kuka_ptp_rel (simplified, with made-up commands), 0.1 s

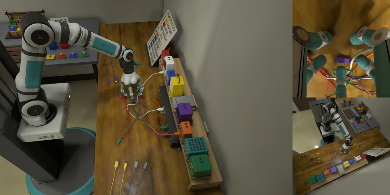R joints -23 19 112 -20 50 99, 535 128 29, 12 -24 -96, 44 -86 27, 52, tips 0 -35 147, 33 -10 147, 20 27 147, -20 27 147, -32 -10 147. Torso joints 470. Base. Camera 507 -609 906, 9 62 -78, 99 -13 1

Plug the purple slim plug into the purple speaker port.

PTP_REL {A1 -1.11, A2 1.07, A3 -1.48, A4 0.56, A5 2.01, A6 5.66}
GRIP(52.1)
SET_thumb({thumb_x 0.0, thumb_y 1.0, thumb_z -0.5})
